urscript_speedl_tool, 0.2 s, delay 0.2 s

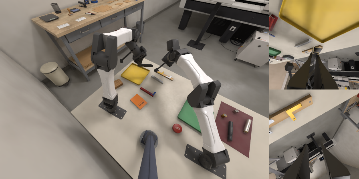R 247 524 611, 22 65 72, -74 -37 56, 32. L 40 511 583, 59 81 -3, 4 1 100, 12. Camera 633, 0 83 56, 100 0 0

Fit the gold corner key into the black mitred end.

speedl(in_tool([0.136, -0.098, 0.104, 0.32, 0.27, -0.13]), a=5) # right
rq_move(144) # right
speedl(in_tool([0.000, 0.000, 0.000, 0.00, 0.00, 0.00]), a=5) # left
rq_move(247) # left
